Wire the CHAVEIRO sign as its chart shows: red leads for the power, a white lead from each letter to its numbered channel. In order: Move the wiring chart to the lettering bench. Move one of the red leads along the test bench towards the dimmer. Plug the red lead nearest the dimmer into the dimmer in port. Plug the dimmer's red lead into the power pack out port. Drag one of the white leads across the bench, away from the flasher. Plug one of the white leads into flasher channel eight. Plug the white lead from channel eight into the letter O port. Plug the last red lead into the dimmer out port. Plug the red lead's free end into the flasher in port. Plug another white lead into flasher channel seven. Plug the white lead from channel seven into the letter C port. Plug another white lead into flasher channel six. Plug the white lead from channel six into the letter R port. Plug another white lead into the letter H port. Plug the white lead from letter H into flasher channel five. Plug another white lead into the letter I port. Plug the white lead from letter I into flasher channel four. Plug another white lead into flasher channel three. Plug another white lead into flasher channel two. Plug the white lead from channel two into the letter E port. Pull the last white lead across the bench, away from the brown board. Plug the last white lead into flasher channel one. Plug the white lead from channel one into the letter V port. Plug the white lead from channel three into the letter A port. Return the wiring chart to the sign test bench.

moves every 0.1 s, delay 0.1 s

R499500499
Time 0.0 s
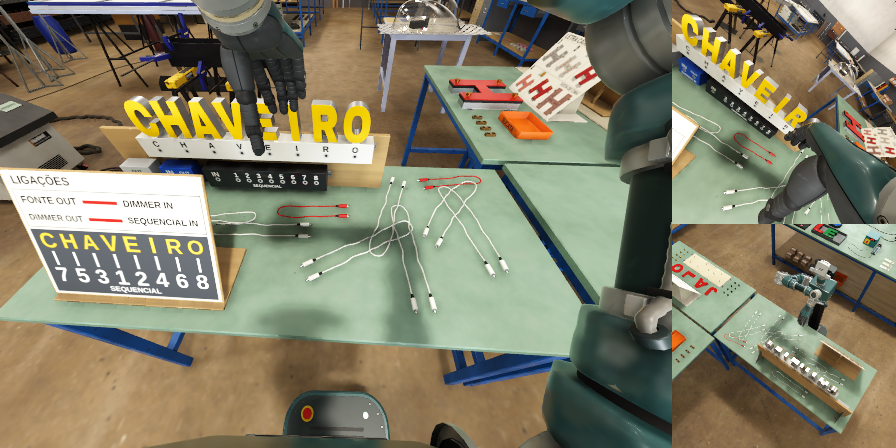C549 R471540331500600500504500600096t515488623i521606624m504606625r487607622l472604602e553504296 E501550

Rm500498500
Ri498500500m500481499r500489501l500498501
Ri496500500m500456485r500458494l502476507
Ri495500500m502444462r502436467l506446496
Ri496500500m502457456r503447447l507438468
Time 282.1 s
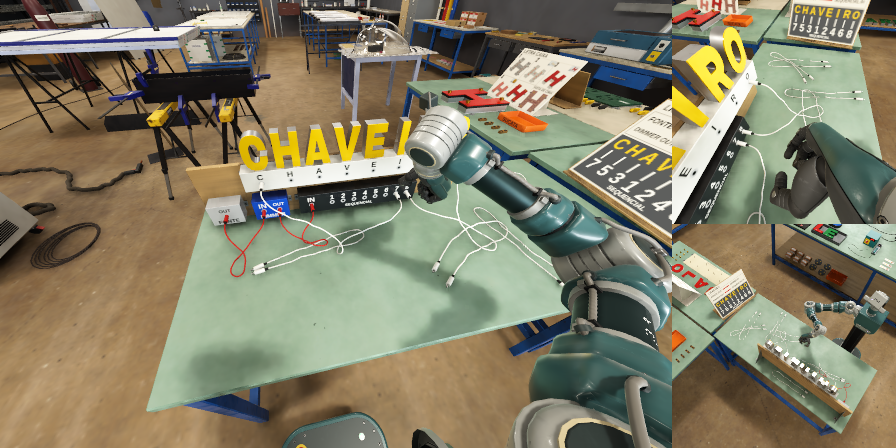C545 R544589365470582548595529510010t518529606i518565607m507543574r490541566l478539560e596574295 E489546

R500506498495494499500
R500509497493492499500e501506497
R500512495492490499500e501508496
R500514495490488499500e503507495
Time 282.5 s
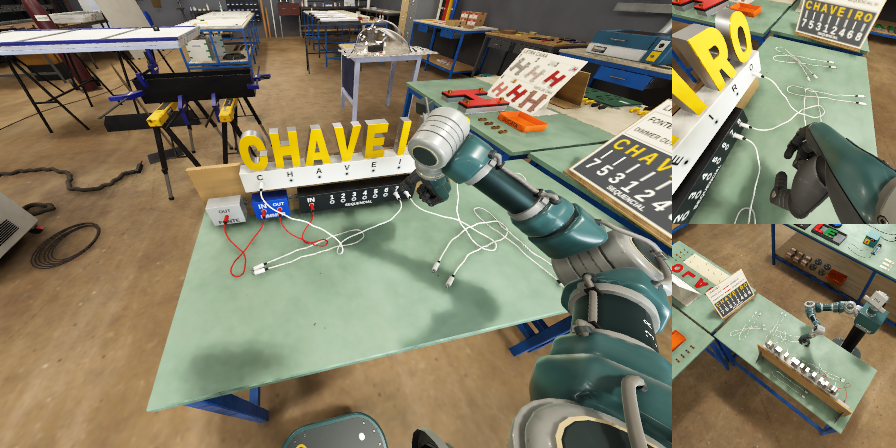C545 R544593364466586538594530517010t518529606i518565607m507543574r490541566l478539560e596575294 E489546

R501515494489486500500e502508495
R501517493488484500500e503509494
R502519491487481501500e503508493
R503520490486479502500e504509492
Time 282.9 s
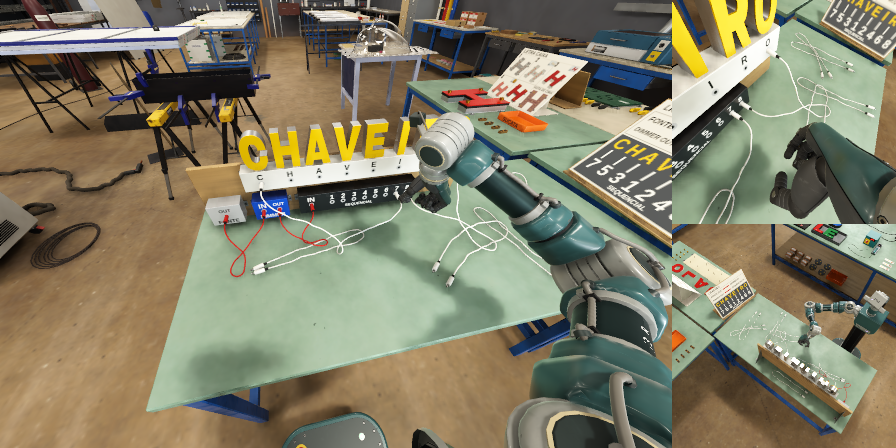C545 R545600361460591514588534532010t518529606i518565607m507543574r490541566l478539560e597578292 E489546

R503520488487478503500e504510491
R504520487487476504500e503511491
R505519487488474506500e504510490
R505518486489473508500e504511489
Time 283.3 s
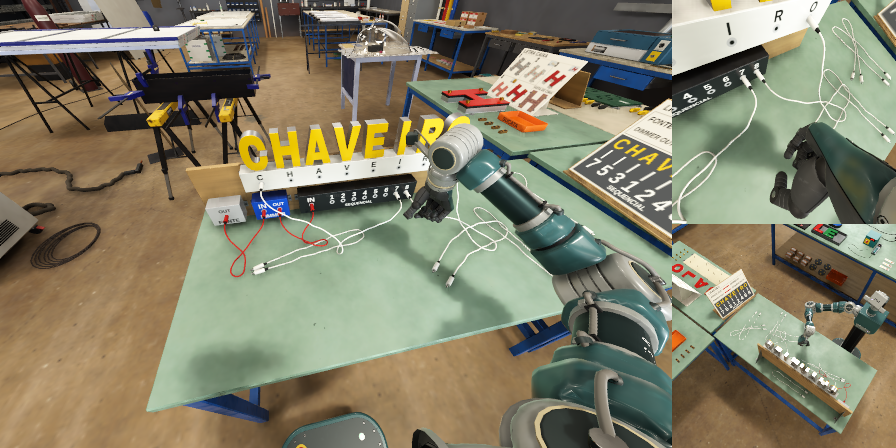C545 R546609355455587480571548551010t518529606i518565607m507543574r490541566l478539560e598582289 E489546

R507517485491473509500e504510489
R508516485492472511500e504510488
R510515485494472513500e505510487
R511514486497473514500e505509487
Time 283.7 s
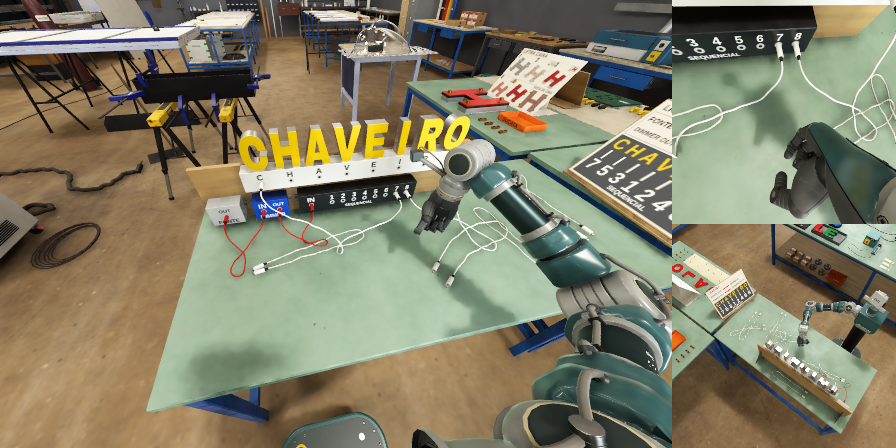C545 R550616347456575451537565567010t518529606i518565607m507543574r490541566l478539560e599587284 E489546

R513513486499473515500e505509486
R514512487502474516500e504509486
R515511488504476516500e504508486
R516510489506477516500
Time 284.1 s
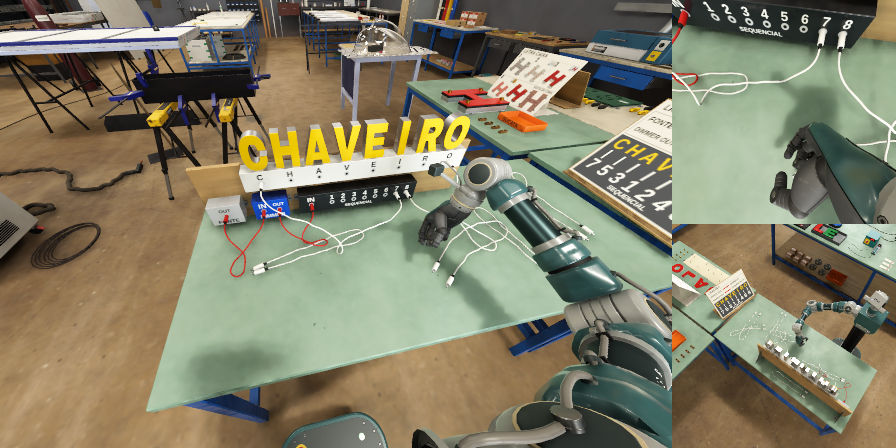C545 R555622341462566435493568573010t518529606i518565607m507543574r490541566l478539560e601591278 E489546

R516509490508479516500
R517509491510481516500
R517509492511483515500
R516508492512484514500
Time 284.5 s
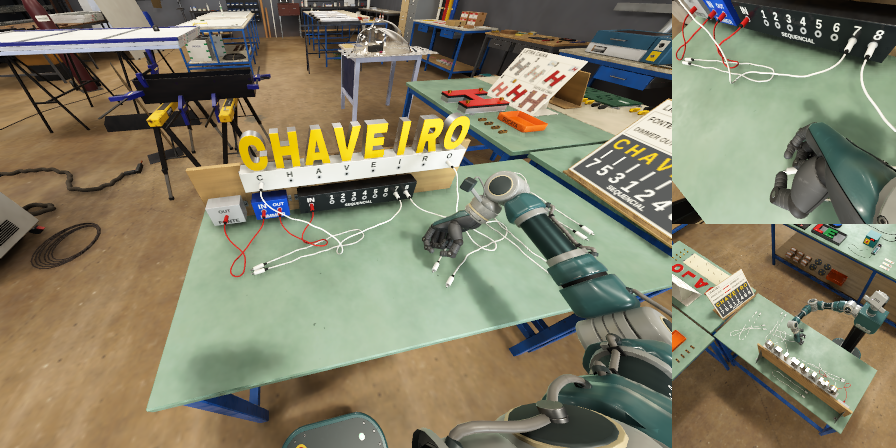C545 R563626337466566433456552573010t518529606i518565607m507543574r490541566l478539560e603593272 E489546

R516507494513486513500
R516507495513488511500
R515506495513490510500
R513505495513492509500e504501491
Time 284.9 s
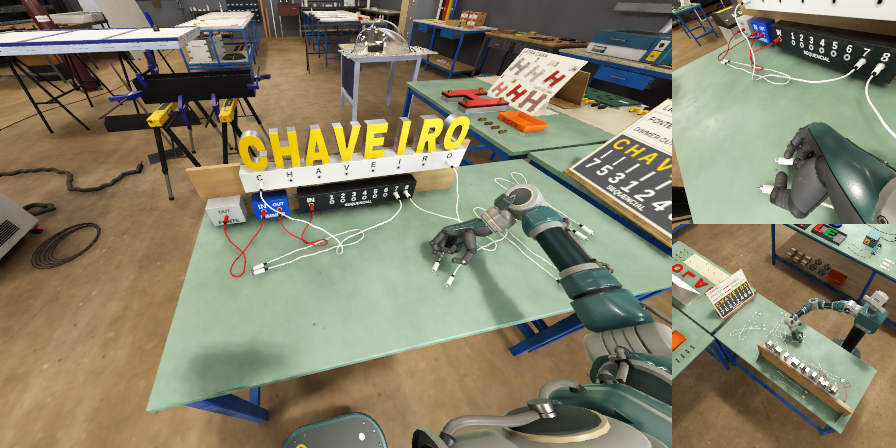C545 R570630335466572440435528570010t518529606i518565607m507543574r490541566l478539560e604595267 E489546

R512505496512493507500e504499492
R511504497511494506500e502500494
R509503498509496505500e501500496
R507502498508497504500e501500497
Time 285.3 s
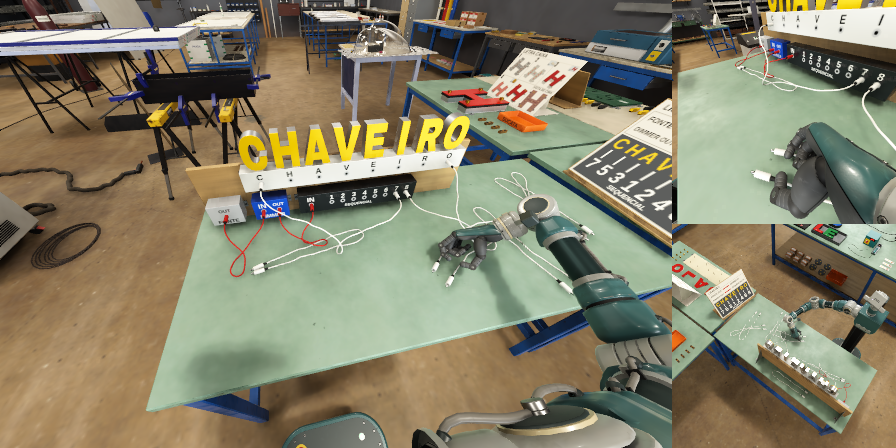C545 R575632334463578450426508567010t518529606i518565607m507543574r490541566l478539560e605595263 E489546

R506501498506497503500e501500498
R504501498504498501500
hold
R500499499501500500500
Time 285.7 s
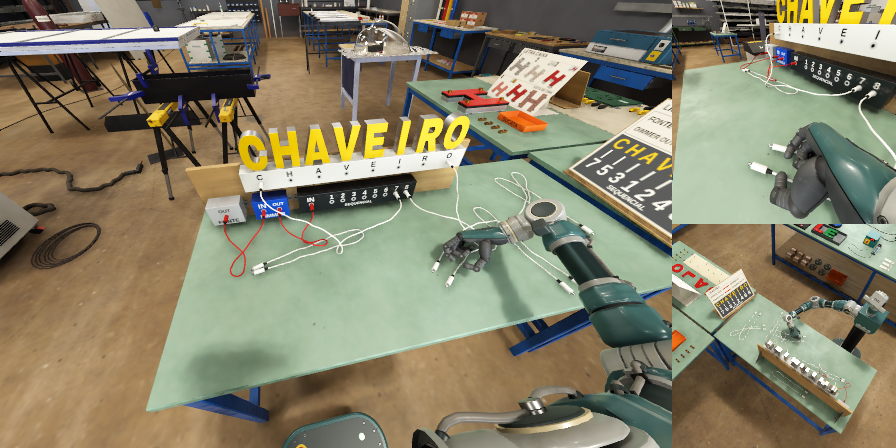C545 R578633334462581455424500565010t518529606i518565607m507543574r490541566l478539560e606595262 E489546

hold
hold
R494500492
R489501487
R487503484500501500500
